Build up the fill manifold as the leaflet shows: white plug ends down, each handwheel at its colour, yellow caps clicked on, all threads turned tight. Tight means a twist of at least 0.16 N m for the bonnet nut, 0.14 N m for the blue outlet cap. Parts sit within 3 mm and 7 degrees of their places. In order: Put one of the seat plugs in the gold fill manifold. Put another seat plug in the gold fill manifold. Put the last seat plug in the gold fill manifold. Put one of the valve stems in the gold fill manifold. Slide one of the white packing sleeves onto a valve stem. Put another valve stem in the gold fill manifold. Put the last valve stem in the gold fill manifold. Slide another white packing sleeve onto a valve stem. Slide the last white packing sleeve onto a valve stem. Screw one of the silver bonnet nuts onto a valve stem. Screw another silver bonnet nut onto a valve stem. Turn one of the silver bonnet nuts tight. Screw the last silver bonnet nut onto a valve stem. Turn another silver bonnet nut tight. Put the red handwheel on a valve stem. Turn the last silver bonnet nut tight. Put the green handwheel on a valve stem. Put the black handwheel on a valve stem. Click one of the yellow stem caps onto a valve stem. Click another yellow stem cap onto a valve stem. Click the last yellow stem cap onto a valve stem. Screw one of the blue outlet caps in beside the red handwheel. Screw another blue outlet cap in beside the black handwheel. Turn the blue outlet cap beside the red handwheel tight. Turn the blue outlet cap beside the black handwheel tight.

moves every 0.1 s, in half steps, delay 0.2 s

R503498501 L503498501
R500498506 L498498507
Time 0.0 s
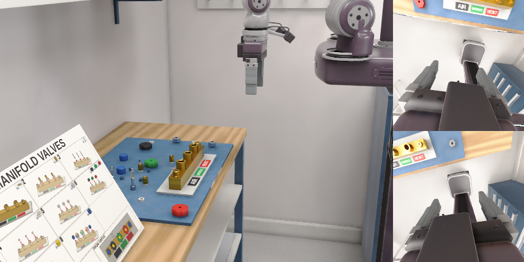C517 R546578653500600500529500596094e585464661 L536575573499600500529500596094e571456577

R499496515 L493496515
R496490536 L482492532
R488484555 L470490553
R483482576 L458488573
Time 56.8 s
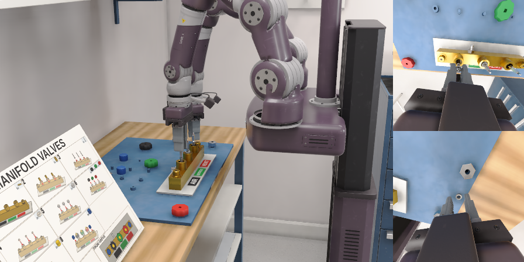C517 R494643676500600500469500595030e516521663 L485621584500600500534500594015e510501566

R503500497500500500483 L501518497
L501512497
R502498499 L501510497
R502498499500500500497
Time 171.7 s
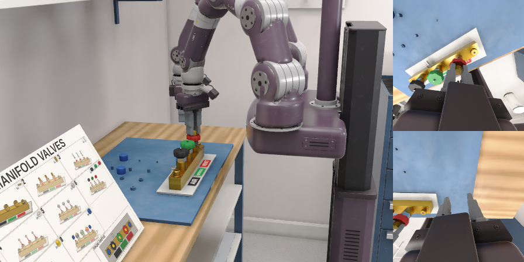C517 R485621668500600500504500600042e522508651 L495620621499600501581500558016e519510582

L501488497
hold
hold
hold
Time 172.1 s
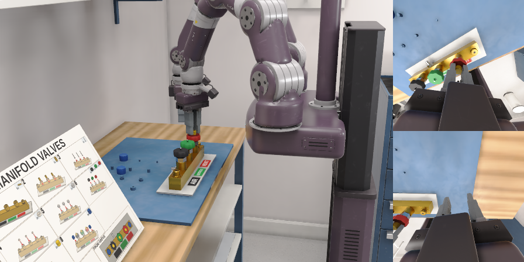C517 R485622668500600500504500600042e522508651 L494619621500600501581500558016e519509582

L501490497500500500513
hold
L503494495
hold
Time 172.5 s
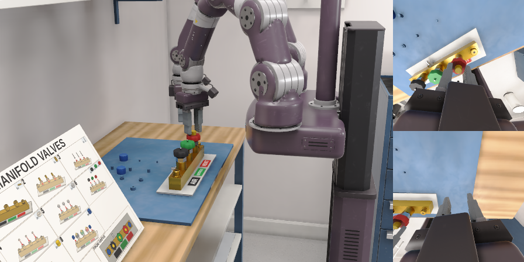C517 R485621668500600500504500600042e522508651 L494618621500600501581500558029e519509582

hold
hold
L501492497
L501482497
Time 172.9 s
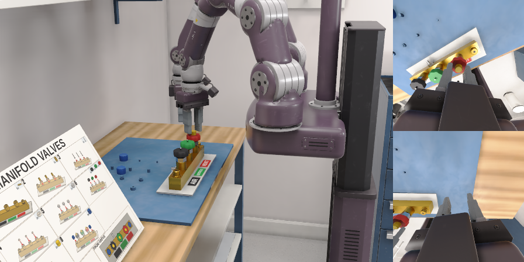C517 R485622668500600500504500600042e522508651 L494618621500600501581500558029e519509581

L493476492
L480478483501498502500
L460484473501496502500
L439492459503494501500
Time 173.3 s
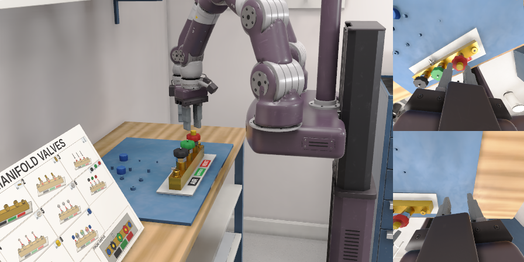C517 R485621668500600500504500600042e522508651 L493615620500600501581500558029e520507580

L422498447503492501500
L412500440503492503500
L405498438503492503500
L405498438503492503500
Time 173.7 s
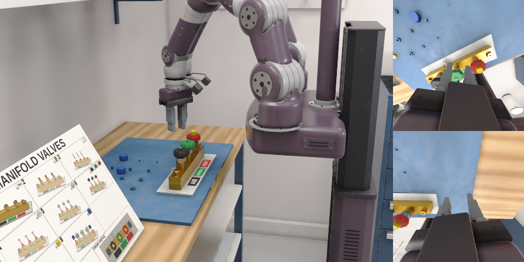C517 R485622668500600500504500600042e522508651 L479614611499600502578499562029e514506575

L405498438502492506500
L407500437502490506500
L405502438502490506500
L405508438501492504500
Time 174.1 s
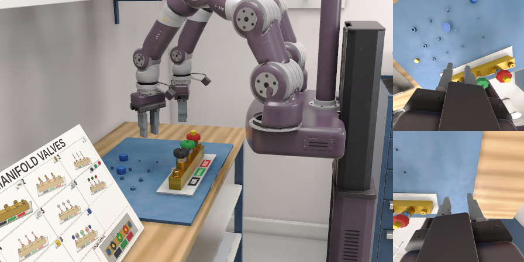C517 R485621668500600500504500600042e522508651 L461613599497600505575499566029e504508567

L405516438501492504500
L403528438502492506500
L402540437502492506500
L405550438502490506500
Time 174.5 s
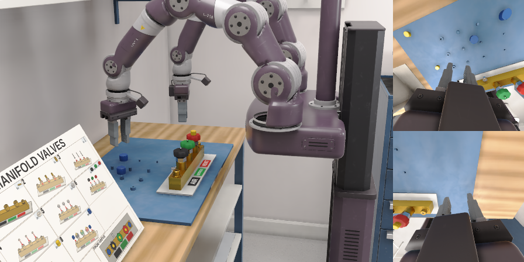C517 R485621668500600500504500600042e522508651 L441615586495600506571499571029e493514561

L405556438504490505500
L405558438502492506500
L410554442502492506500
L421544449502492506500
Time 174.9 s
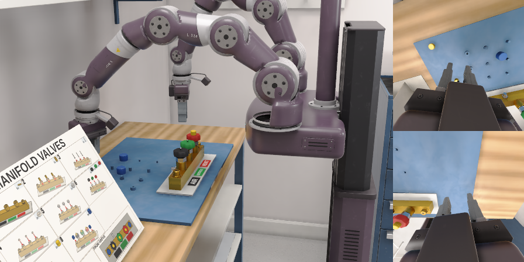C517 R485621668500600500504500600042e523508651 L420625572493599508566499575029e480528554

L439532461502494506500
L461520475
L479510486499498504500
hold
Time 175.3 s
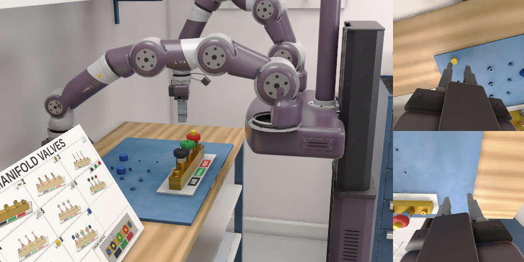C517 R484621668500600500504500600042e523508651 L402636560490599509562499579029e471547548

L500500500
hold
hold
hold
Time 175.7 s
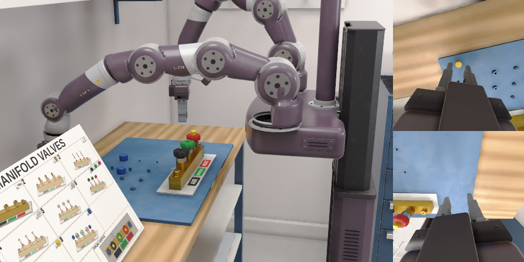C517 R485621668500600500504500600042e523508651 L400637559489599508561500579029e470551547

hold
hold
hold
L503498501
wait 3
L504504499
L504514501
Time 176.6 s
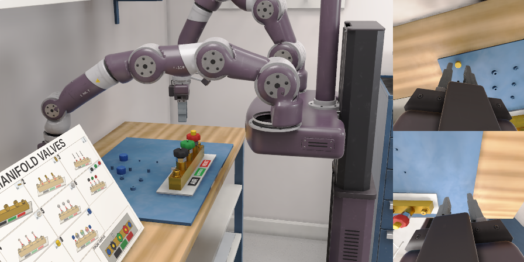C517 R485621668500600500504500600042e523508651 L400637560489599508561501579029e470551547

L504528501
L502536499
L502532499
L502520499
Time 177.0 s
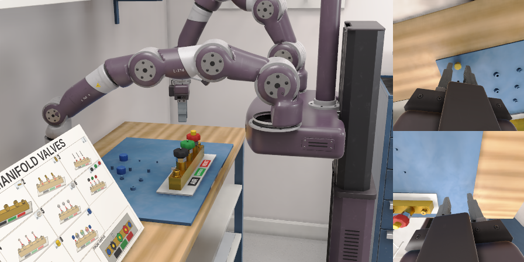C517 R485621668500600500504500600042e523508651 L401641560489599508561501579029e470553547

hold
hold
L504498499
hold
